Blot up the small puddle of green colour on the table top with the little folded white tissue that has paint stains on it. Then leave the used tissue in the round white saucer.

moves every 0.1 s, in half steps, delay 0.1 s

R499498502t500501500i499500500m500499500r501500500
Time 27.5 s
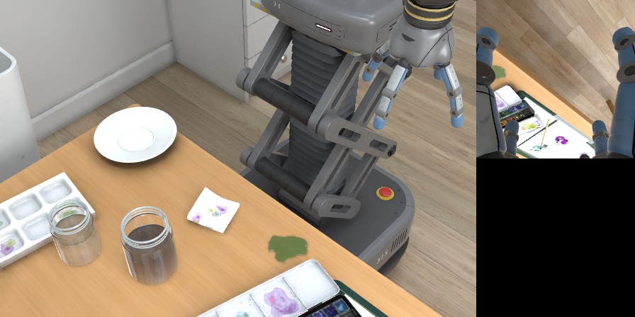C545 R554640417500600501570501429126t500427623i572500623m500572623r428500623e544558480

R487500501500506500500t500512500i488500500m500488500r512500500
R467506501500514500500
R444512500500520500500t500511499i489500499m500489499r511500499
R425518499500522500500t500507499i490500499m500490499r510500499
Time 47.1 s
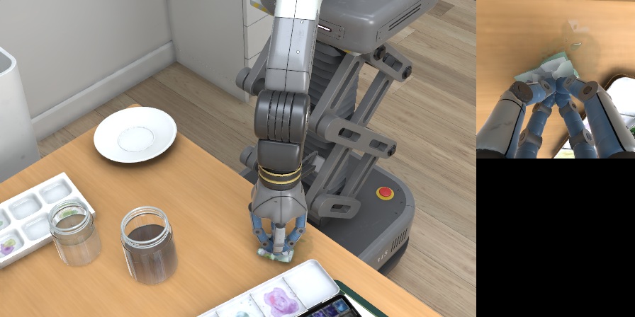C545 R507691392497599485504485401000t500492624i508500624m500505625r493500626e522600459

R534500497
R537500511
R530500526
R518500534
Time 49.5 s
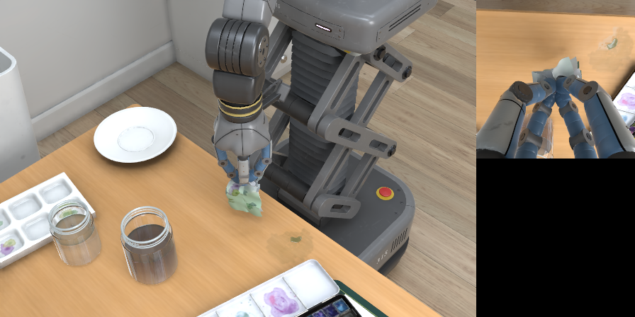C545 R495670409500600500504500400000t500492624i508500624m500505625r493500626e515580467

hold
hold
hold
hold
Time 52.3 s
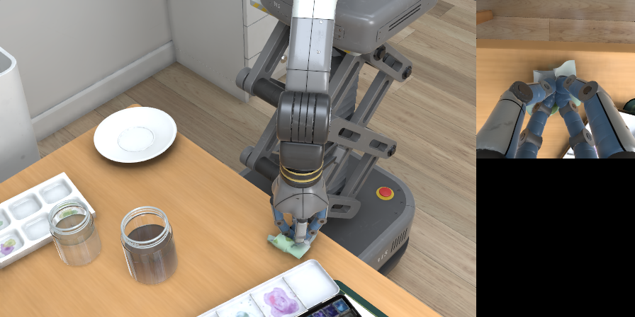C545 R515691398499600497504497400000t500492624i508500624m500505625r493500626e525599458

R489500506
R486500498
R489500489
R502500486
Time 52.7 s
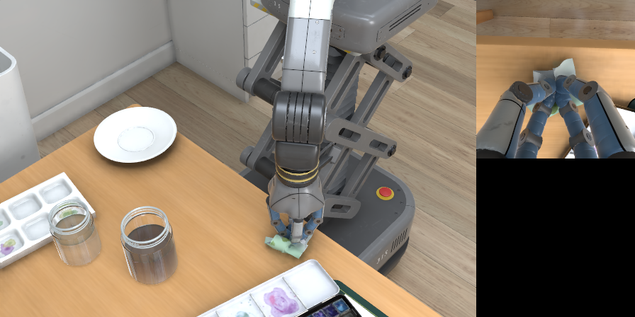C545 R513691397499600497504497400000t500492624i508500624m500505625r493500626e525600458

R512500488
R519500497
R521500507
R517500516
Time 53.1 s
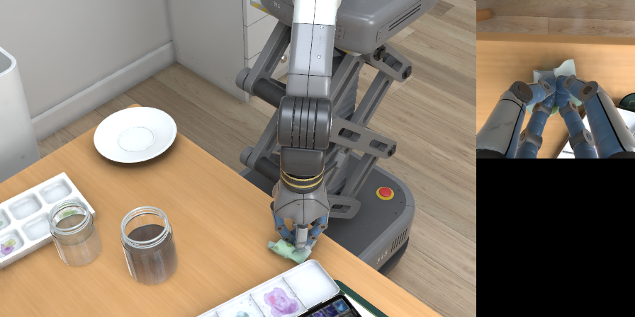C545 R516691395499600497503497400000t500492624i508500624m500505625r493500626e526603458

R508500523
R496500524
R488500523
R482500516
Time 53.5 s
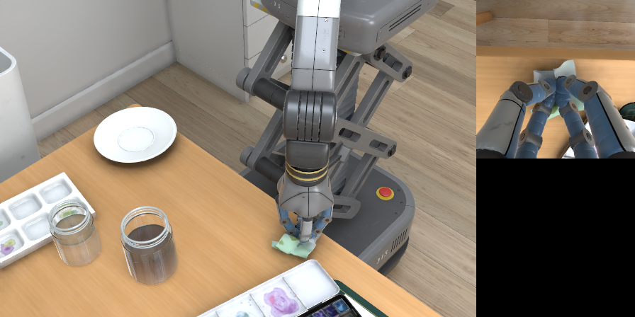C545 R517691399499600497504497400000t500492624i508500624m500505625r493500626e526598458

R480500507
R480500496
R484500487
R494500482
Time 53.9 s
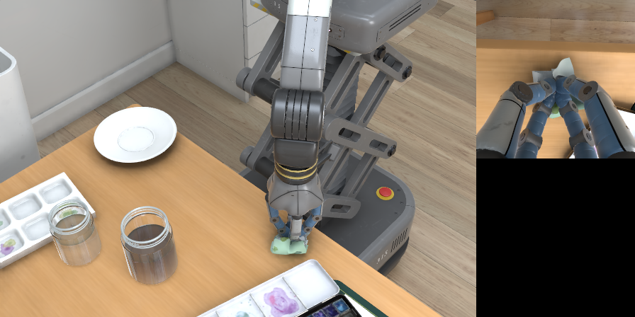C545 R513691399499600497504497400000t500492624i508500624m500505625r493500626e524598459

R503500482
R514500488
R519500497
R519500506
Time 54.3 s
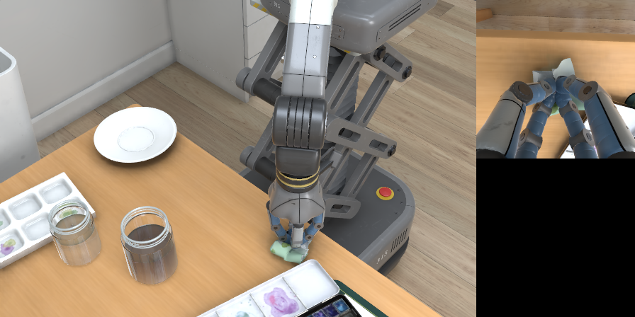C545 R514691395499600497504497400000t500492624i508500624m500505625r493500626e525603458

R515500515
R506500522
R495500522
R486500514
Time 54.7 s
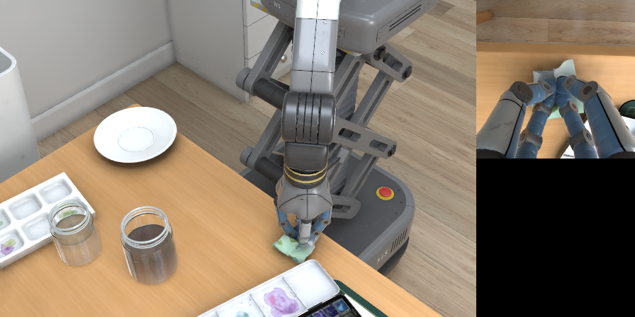C545 R516691398499600497504497400000t500492624i508500624m500505625r493500626e526599458

R482496506
R488486504503500499500
R495470502
R497448503
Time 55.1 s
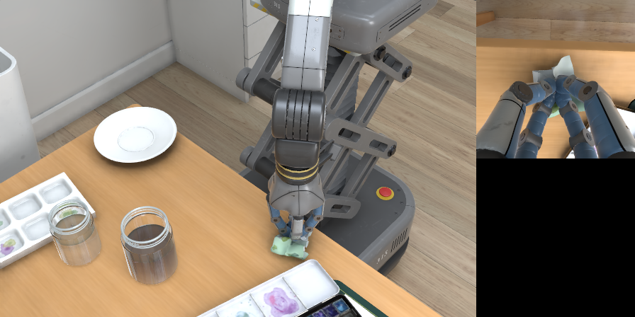C545 R514689399500600498504498400000t500492624i508500624m500505625r493500626e525598459

R495432507502500501500
R481426514
R465428522
R447446532503500499500
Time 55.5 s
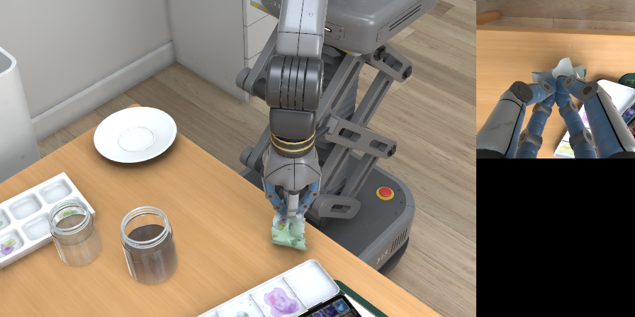C545 R511676400499600498504498400000t500492624i508500624m500505625r493500626e524589461

R435468542
R433484541
R442492534
R467496521
